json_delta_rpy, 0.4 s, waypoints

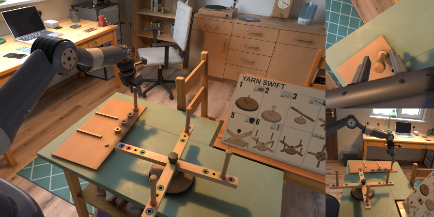R 787 8 116, 30 -8 -95, -24 -97 0, 42. Base. Camera -12 -517 682, 74 35 -57, 45 -89 2

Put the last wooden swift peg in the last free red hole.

{"arm": {"position": {"x": -0.2, "y": 0.0, "z": 0.1}, "grip": 0.02}, "base": {"forward": 0.3, "left": 0.3, "turn_left": 0.0}}
